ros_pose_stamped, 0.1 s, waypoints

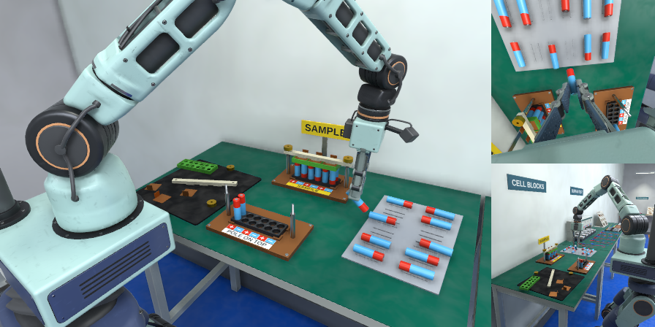R 506 -272 882, -1 10 -100, -98 -20 -1, 16. Base. Camera -180 -523 1300, 68 59 -44, 63 -78 -6
pose: {position: {x: 0.5058, y: -0.2723, z: 0.8824}, orientation: {x: -0.774, y: 0.631, z: 0.037, w: 0.034}}
gripper: {position: 0.0163}
base: {forward: 0.0000, left: 0.0000, turn_left: 0.000}

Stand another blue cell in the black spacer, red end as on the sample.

pose: {position: {x: 0.4563, y: -0.2004, z: 0.8886}, orientation: {x: -0.781, y: 0.597, z: 0.148, w: 0.112}}
gripper: {position: 0.0000}
base: {forward: 0.0002, left: -0.0004, turn_left: 0.000}
